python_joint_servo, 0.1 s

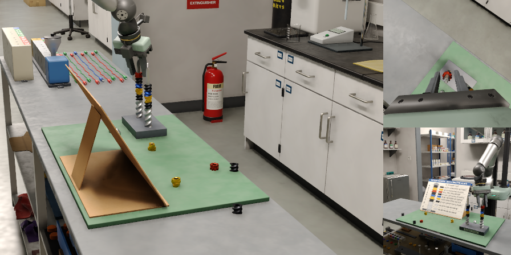R joints -36 44 -33 91 53 41 114, 652 193 192, 27 25 -93, 68 -74 0, 35. Torso joints 587. Base. Camera 97 -1693 661, 35 88 -32, 93 -36 1
arm.servo_j([-0.632, 0.767, -0.571, 1.596, 0.932, 0.717, 1.984])
arm.gripper.move(0.035)
torso.move(0.587)
base.move(0.000, 0.000, 0.000)

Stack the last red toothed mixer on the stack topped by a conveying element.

arm.servo_j([-0.634, 0.720, -0.574, 1.657, 0.928, 0.705, 1.956])
